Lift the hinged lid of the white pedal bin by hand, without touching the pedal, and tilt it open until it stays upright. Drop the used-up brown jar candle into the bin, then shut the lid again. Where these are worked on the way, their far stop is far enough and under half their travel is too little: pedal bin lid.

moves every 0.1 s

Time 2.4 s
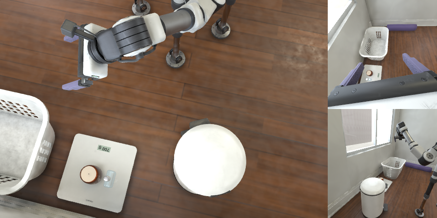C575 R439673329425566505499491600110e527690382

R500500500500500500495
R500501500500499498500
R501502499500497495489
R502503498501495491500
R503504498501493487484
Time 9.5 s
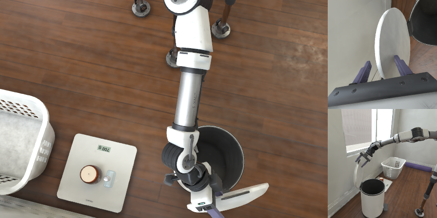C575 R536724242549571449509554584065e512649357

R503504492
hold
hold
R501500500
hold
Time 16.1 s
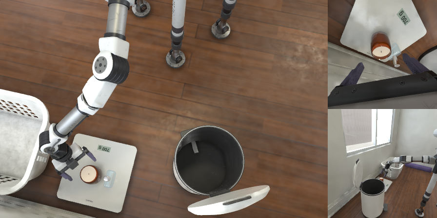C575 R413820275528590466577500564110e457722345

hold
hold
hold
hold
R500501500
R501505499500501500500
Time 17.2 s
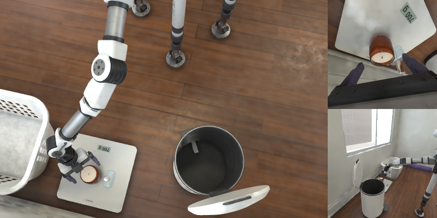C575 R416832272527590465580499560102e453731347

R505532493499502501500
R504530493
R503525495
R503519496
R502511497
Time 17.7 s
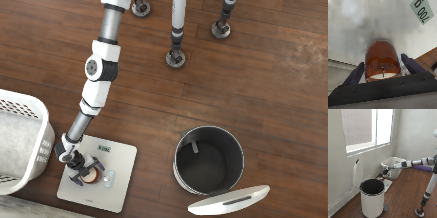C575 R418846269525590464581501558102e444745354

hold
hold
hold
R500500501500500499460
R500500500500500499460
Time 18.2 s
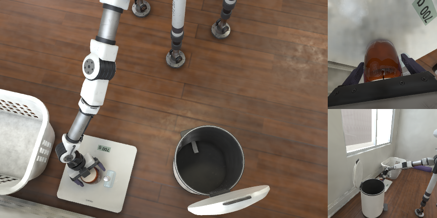C575 R418847268526590464581500558102e442746355

R500500500500500500460
hold
R500500500500500500460
R500500500500500500490
R500500500500500500490
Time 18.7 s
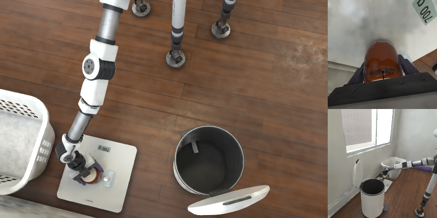C575 R418847268526590464581500558083e442746355

R500500500500500500490
hold
hold
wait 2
R499490500
R499477500
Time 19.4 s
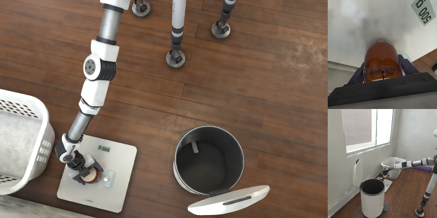C575 R418846269526590464581500558083e443745355

R500458497
R501446499500499500500
R502440499
R503439499500499500500
R508440499500498500500
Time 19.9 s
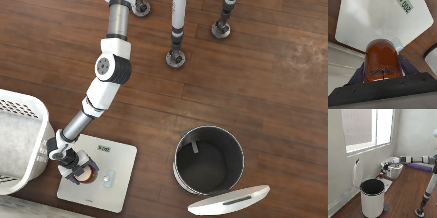C575 R418822269526590464581500559083e459724345

R515441500500497500500
R525445501500496500500
R532450501500496500500
R540456501500495500500
R545461502500494500500
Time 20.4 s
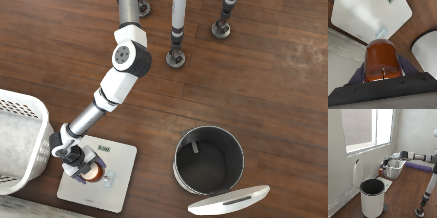C575 R434795270528590466577500564083e475704344

R549464502500494500500
R550465502500494500500e539476511
R550465503501494500500
R550466503500494500500
R550466502500495500500
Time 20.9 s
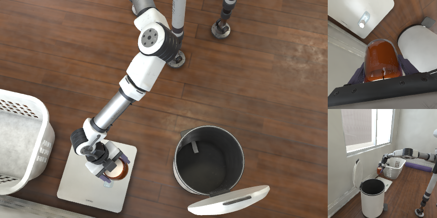C575 R459779271531590469570501572083e495692350

R550466503500494500500
R549466503500494500500
R549467503500494500500
R550468503500495499500
R551470503500495499500
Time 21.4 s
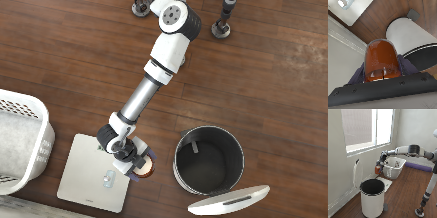C575 R481764272534590472563500577083e509681359

R552473503500495500500
R554477504500495500500e529502520
R556482504500495500500
R557488504500495500500
R557491503500496500500
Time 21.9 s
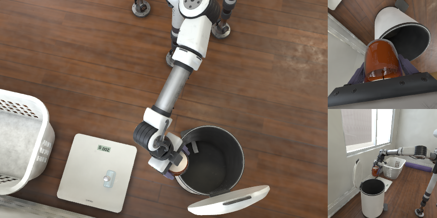C575 R512754274536590475556500583083e522679369

R558496503500497500500
R556504504500497499500
R553512504500497499500
R543524503
R531535502500498500500
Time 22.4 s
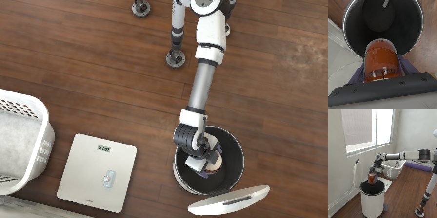C575 R538760275538590477552500585083e529684375

R517543501
R507545500
R501545500
R499541500
R499531500
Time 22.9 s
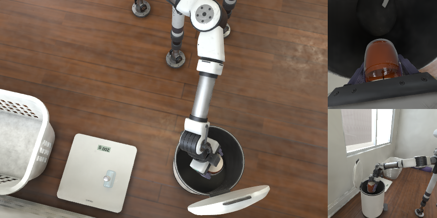C575 R541783275538590477551500586083e530696372

R499520501
R499509500
R499502500500499500500
hold
hold
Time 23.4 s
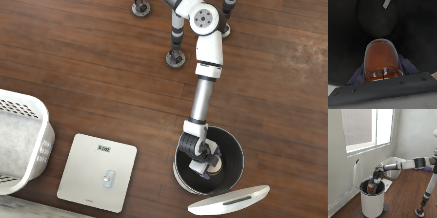C575 R541787275538590478550500586083e530700371

R500499500500500500527
hold
R500499500
hold
hold
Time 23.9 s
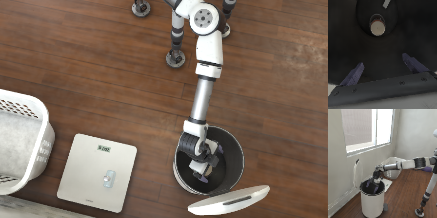C575 R541787275538590478550500586110e530700371

hold
R500499501
R499490501499499500500
R498478501497498500500
R496462501495496499500
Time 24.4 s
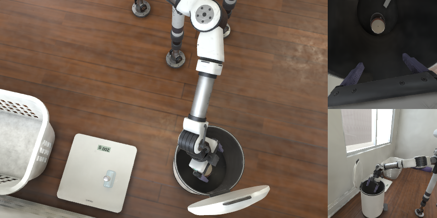C575 R540783275539589477549501587110e530697372

R494451502494494499480
R491444501493492499500e502469511
R490444499492491499460
R485445495491491498500
R481446493490491498460
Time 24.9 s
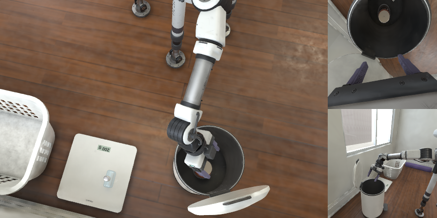C575 R535753275545584470536514592079e530681377

R478447488490490498464e491485497
R479449483490489498500e492499492
R481452477490489499500e488504485
R485453471490490498500e479498480
R488456465490491498500
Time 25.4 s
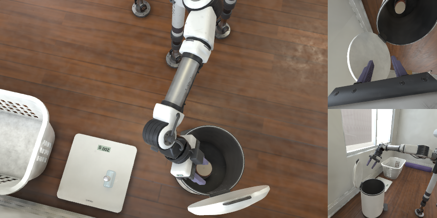C575 R525728264553577464520530593050e524677372

R490459462491491498500
R492463464492492499500
R493468469493493499500
R496476477495495498500
R498485484496497498500
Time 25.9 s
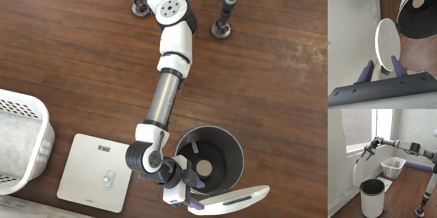C575 R522712248559571463509540591050e507677359

R500493492
hold
R500499500
hold
R501501500
R505505498
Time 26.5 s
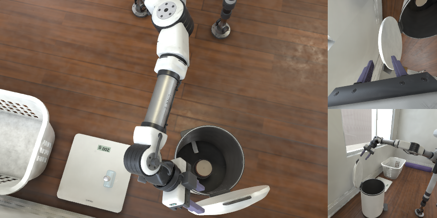C575 R522711247560570462509542591050e504677358

R509511496
R513517493
R516520491500499500500
R518521491
R516519492
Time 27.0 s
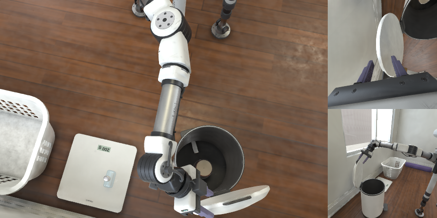C575 R528719244560571463508541591050e503683355

R512515494
R508510497500499500500
R503503506500496499500
R498497517499493498500
R497493529499489497500
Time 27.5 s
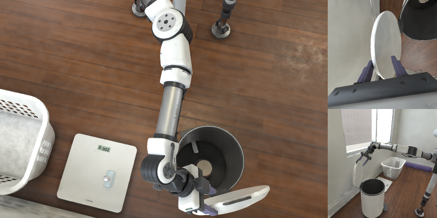C575 R531722246564569466503542591050e504685355

R500493537499486497500
R503498544498483497500
R506505547497481497503
R508512548497480497500
R509519547496480497509
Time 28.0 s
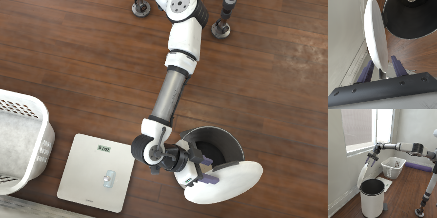C575 R533723268575564483479547585055e514677364

R510524546494481497500
R506524542492482498505
R502525540490483498500e518508512
R499527537488484498500
R496530535486486498500
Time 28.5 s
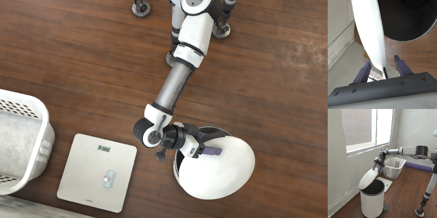C575 R535735287580559495460560569065e523679371

R496531534485487498500
R495532532484488499500
R495532530484489499500
R495532529484490498500
R495532527484491498500e507507505
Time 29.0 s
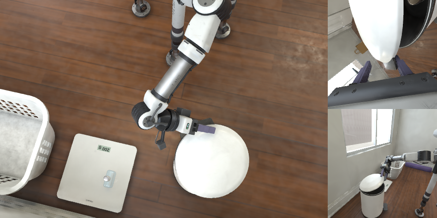C575 R532753305583555495450578537065e531685376

R495532524484491498500e504506502
R496531520484492498500
R497531515486494498500
R498526510487496498500e501511498
R499519505490497499500e497503496
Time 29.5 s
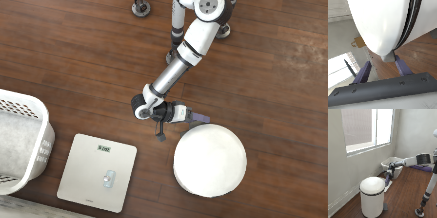C575 R530767313586551490450586510065e533691376

R500512502493498499500e496501495
R500507501e498501497
R500505500499499500500
R500504500
R500503500
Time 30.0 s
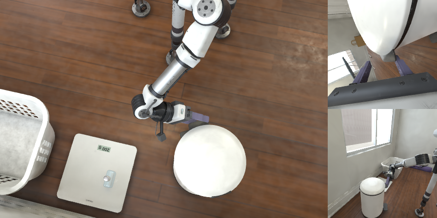C575 R530771314586550490451587506065e532692375

R500503499
R500503500
R500503500
R498502500
R490502501
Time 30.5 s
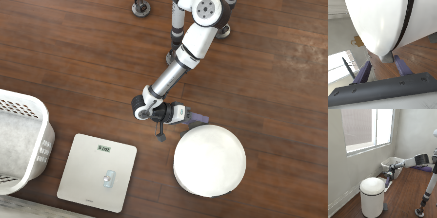C575 R530772313586550490451587506065e531693374

R481500502500500501540
R471493503500500503540e492493493
R466483504501500506540e488478493
R465470504501500510540e492469501
R467462503502500513539e499471509
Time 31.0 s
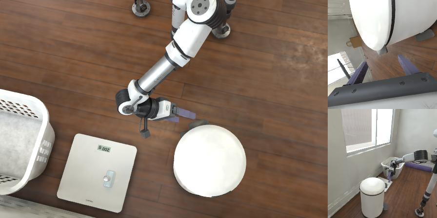C575 R515764315581558490442581506093e527686372

R471462503502500513500
R475467503502500511500
R482476502501500508500
R488484501501500505500
R494492501500499503500
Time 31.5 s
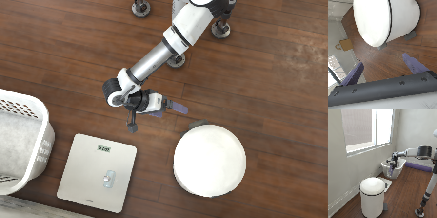C575 R504751316571570491430571509110e528678376

hold
R501500500500500500500
R501500500
hold
hold
